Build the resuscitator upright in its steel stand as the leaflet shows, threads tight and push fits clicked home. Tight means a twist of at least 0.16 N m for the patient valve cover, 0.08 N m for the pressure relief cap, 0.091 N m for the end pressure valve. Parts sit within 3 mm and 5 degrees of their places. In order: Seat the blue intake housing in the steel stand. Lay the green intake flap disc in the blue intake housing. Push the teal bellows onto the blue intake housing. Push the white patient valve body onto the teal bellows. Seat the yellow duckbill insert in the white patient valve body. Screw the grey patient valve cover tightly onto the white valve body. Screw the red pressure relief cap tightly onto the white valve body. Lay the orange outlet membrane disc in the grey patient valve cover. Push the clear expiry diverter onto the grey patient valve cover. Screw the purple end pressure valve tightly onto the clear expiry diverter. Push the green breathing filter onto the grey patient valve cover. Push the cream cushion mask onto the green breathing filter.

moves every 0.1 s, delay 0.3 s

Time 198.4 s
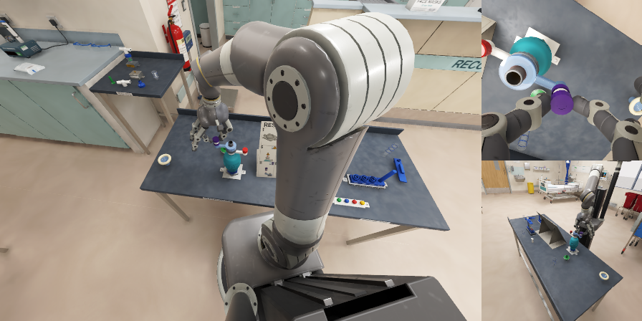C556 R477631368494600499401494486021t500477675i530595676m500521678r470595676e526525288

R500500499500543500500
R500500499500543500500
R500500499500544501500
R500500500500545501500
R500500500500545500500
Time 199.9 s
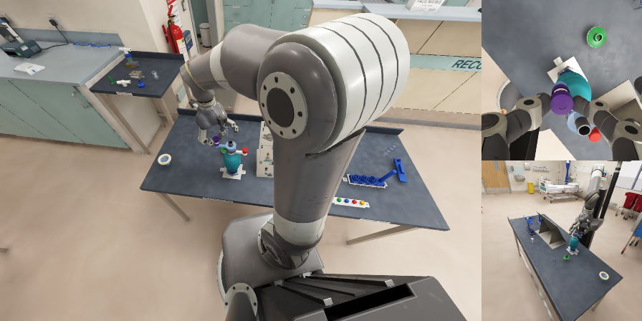C556 R477631367504600503580495560021t500476675i530595676m500521678r470595676e523525288

R499500500500535500500
R499500500500522500500
hold
R501500500500501500500
hold
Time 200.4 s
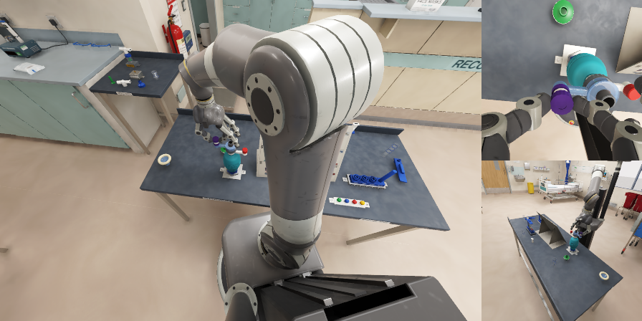C556 R476631367505600499599495486021t500476675i530595676m500521678r470595676e520526289

hold
R500500500500500500500
R500500500500501500500t500509497m500485494
R500500500500503500500t500502499m500496499
R500500500500504500500t500499500m500501500
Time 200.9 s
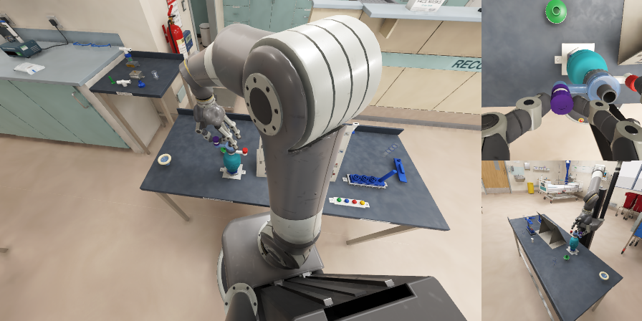C556 R477631367505600498598495482021t500476675i530595676m500521678r470595676e520526289

R500500500500503500500t500498500m500502500
R500500500500497500500t500497500m500503500
R500500500500485500500t500496500m500503500
R501500499500472500500
R501499499500460500500i500514493m500503500r500515492
